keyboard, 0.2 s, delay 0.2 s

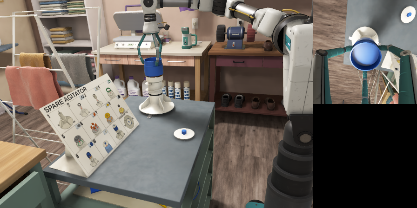R -37 315 1257, 0 100 0, -63 0 -78, 86, tips 0 -47 198, 43 27 199, -43 26 199. Base. Camera 586, -3 41 91, 100 7 0

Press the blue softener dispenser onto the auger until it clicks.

> f5 x15 middle 1 1 -1
